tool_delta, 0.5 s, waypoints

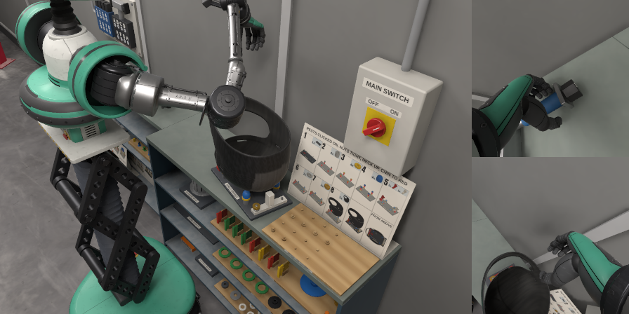R 28 573 1293, 0 100 0, 48 0 88, 50, tips 15 14 124, 21 79 125, 4 80 125, -12 80 122, -27 82 109. L -383 1072 1810, 0 100 -1, -64 -1 -77, 59, tips 15 -9 124, 21 -84 125, 4 -84 126, -13 -84 122, -28 -87 109. Base. Camera 1095, 0 62 78, 100 0 0

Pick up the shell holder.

R500500500500500500501t500500500i500500500m500501500r500500500l500500500 L500499500500500500441t508443482i501528496m501527493r499528495l500530500 B500500500
